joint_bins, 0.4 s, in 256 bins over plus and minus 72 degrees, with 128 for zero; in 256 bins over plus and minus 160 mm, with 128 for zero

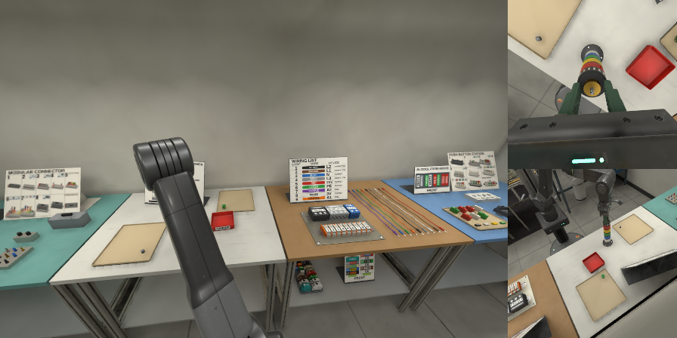R joints -33 44 54 0 82 170, 611 277 1055, 0 0 -100, 68 -74 0, 36. Torso joints 455. Camera -77 -9 1528, 89 -11 -44, -12 -99 0

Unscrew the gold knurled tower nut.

128 128 128 128 128 128 0 128
